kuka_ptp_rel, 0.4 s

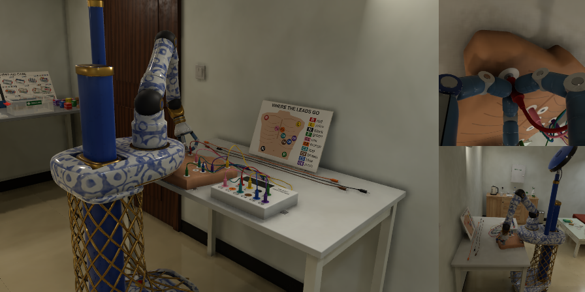R joints -36 40 0 121 -39 37 154, 384 123 61, 6 -41 -91, 11 -90 42, 8, tips 0 -9 129, 12 6 131, -12 5 131. Torso joints 592. Base. Camera -810 -1226 614, 69 67 -28, 70 -71 3

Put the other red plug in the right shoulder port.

PTP_REL {A1 -0.06, A2 0.31, A3 -0.14, A4 -0.06, A5 -0.11, A6 -0.25, A7 0.12}
GRIP(0.0)
SET_index({index_x -1.1, index_y 1.1, index_z -0.9})
SET_middle({middle_x 0.7, middle_y 1.2, middle_z -0.5})
